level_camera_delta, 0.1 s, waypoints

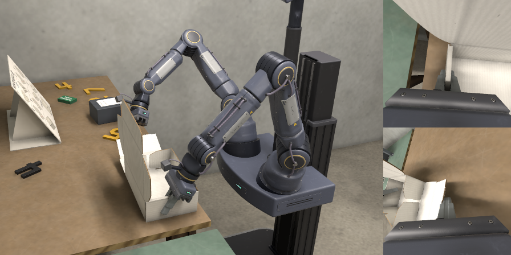R -214 776 1489, -19 72 -66, -56 47 68, 0. L -65 807 1112, -49 86 -10, -37 -10 92, 9. Base. Camera 844, 1 43 90, 100 -2 0

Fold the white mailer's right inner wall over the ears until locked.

R504496491500500500500 L497500506493501498491 B500500500
